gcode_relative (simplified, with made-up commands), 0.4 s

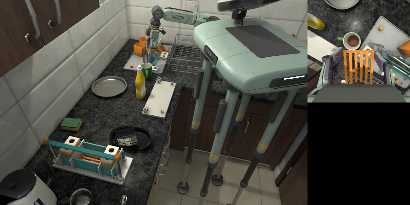R 625 303 199, -1 21 -98, 100 9 1, 83. Base. Camera -719 579 907, 74 -17 -65, -22 -98 0

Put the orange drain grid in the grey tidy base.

G91 G1 X-101.0 Y-17.2 Z-32.9 A0.2 B-0.1 C16.1 S77.8
